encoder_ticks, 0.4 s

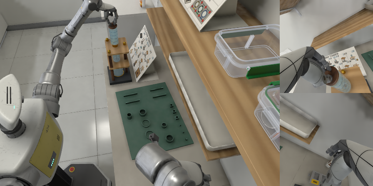R joints 93 58 -47 86 -106 97 -135, 657 -170 529, 0 0 -100, 100 0 0, 104, tips 9 -10 133, 25 112 135, 7 113 135, -11 113 131. L joints -19 84 65 91 71 -99 14, 342 808 499, 4 2 -100, -85 -53 -5, 10, tips 16 -37 134, 26 -63 135, 7 -64 135, -11 -47 60. Torso joints 792. Base. Camera 510 -342 1200, 1 62 -78, 100 -1 0
3103,2708,1509,3030,837,3147,508,104,9,-10,133,25,112,135,7,113,135,-11,113,131,1831,3001,2791,3086,2851,926,2210,10,16,-37,134,26,-63,135,7,-64,135,-11,-47,60,792,0,0,2048

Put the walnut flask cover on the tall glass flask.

3103,2708,1509,3030,837,3147,508,104,9,-10,133,25,112,135,7,113,135,-11,113,131,1830,3016,2775,3063,2865,916,2208,0,14,-48,131,25,-59,134,7,-58,132,-11,-46,60,792,0,0,2048
